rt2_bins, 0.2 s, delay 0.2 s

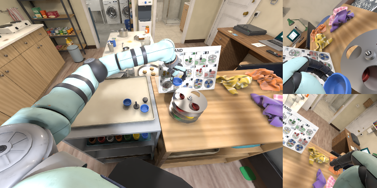R 393 -367 529, 0 0 -100, 100 0 0, 81, tips 13 -10 103, 18 89 104, 3 89 105. L 571 18 202, -1 0 -100, -63 78 1, 49, tips 13 -10 104, 20 -72 106, 5 -72 106. Base. Head 22 45. Camera 100 29 578, 61 26 -74, 37 -93 -2

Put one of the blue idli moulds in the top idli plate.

0 128 128 128 128 128 128 0 128 128 128 128 128 128 128 128 128 124 93 121 128 127 118 146 128 128 128 128 128 128 128 128 128 128 128 128 128 128
